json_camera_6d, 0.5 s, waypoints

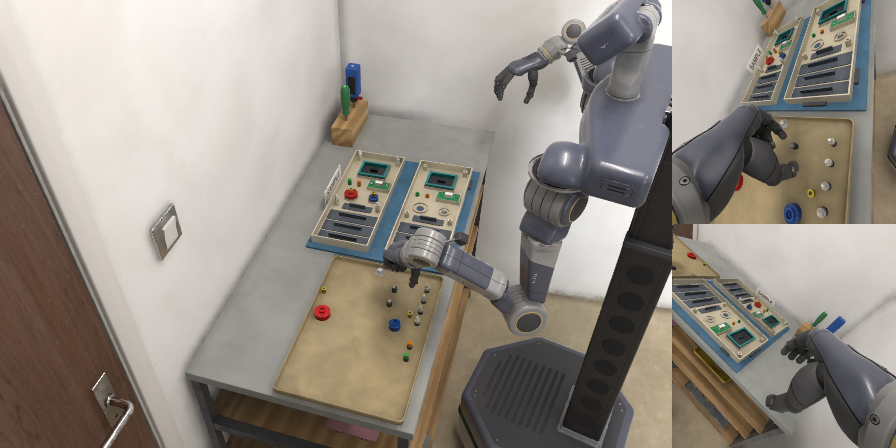R 524 -374 1884, -16 82 55, -99 -12 -11, 66, tips 14 6 125, 21 87 126, 4 87 125, -12 88 122, -28 89 109. L 173 125 1562, 5 73 68, 36 63 -69, 23, tips 15 -20 124, 15 -74 125, 6 -43 74, -10 -40 66, -21 -39 60. Base. Camera 1228, -5 -75 -66
{"right": {"position": [0.524, -0.374, 1.884], "rotation": [0.026, 0.556, -0.831, -0.987, -0.117, -0.109], "gripper": 0.066, "thumb": [0.014, 0.006, 0.125], "index": [0.021, 0.087, 0.126], "middle": [0.004, 0.087, 0.125], "ring": [-0.012, 0.088, 0.122], "little": [-0.028, 0.089, 0.109]}, "left": {"position": [0.173, 0.125, 1.562], "rotation": [0.933, -0.277, 0.231, 0.358, 0.626, -0.693], "gripper": 0.023, "thumb": [0.015, -0.020, 0.124], "index": [0.015, -0.074, 0.125], "middle": [0.006, -0.043, 0.074], "ring": [-0.010, -0.040, 0.066], "little": [-0.021, -0.039, 0.060]}, "base": [0.000, 0.000, 0.000]}

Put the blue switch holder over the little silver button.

{"right": {"position": [0.524, -0.373, 1.884], "rotation": [0.026, 0.556, -0.831, -0.987, -0.117, -0.109], "gripper": 0.066, "thumb": [0.015, 0.006, 0.125], "index": [0.021, 0.087, 0.126], "middle": [0.004, 0.087, 0.125], "ring": [-0.012, 0.089, 0.122], "little": [-0.027, 0.090, 0.109]}, "left": {"position": [0.140, 0.209, 1.520], "rotation": [0.861, -0.372, 0.348, 0.508, 0.578, -0.638], "gripper": 0.023, "thumb": [0.015, -0.020, 0.125], "index": [0.015, -0.074, 0.125], "middle": [0.006, -0.043, 0.073], "ring": [-0.010, -0.040, 0.066], "little": [-0.021, -0.039, 0.060]}, "base": [0.000, 0.000, 0.000]}
